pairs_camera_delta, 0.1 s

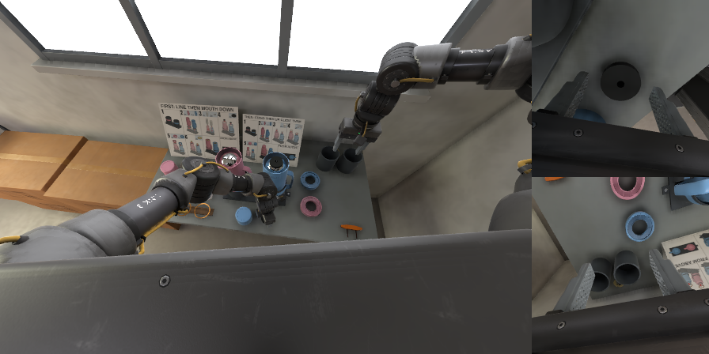R 294 -101 643, 0 49 87, -98 -17 9, 70. L 2 194 861, 0 49 87, 33 82 -47, 78. Base. Camera 874, 0 -49 -87

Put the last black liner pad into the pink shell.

R: position x=+0 y=+0 z=+0 | L: position x=-1 y=+7 z=+12 rotation rx=+0.1 ry=+0.0 rz=+0.0 | base forward=+0 left=+0 turn_left=+0.0
